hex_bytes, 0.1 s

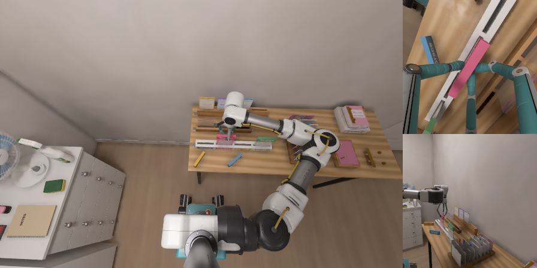R 140 917 418, -1 100 -9, 4 9 100, 12, tips 0 -16 199, 7 8 197, -7 8 197. Base. Camera 1064, 0 91 43, 100 0 0

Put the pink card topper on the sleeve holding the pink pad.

7FF801814800800800FFF800800800800800800800800800800800800
